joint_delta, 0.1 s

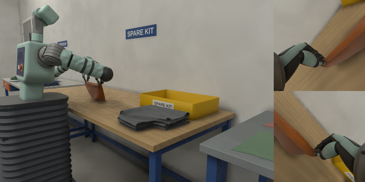R joints 68 30 -58 118 75 -129 126, 460 -11 162, 9 1 -100, 100 4 9, 0, tips 13 33 104, 18 46 106, 3 44 105. L joints 31 51 -17 131 71 -111 81, 464 233 160, 9 -1 -100, -99 7 -9, 0, tips 14 -30 106, 19 -42 106, 6 -42 105. Torso joints 248. Base. Camera -288 -1369 349, 63 76 -16, 77 -63 0

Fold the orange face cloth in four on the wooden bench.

R533514524507563466521500t505529483i499477488m501491495 L553514498504557451551500t503463480i495525486m498510494 B500500500
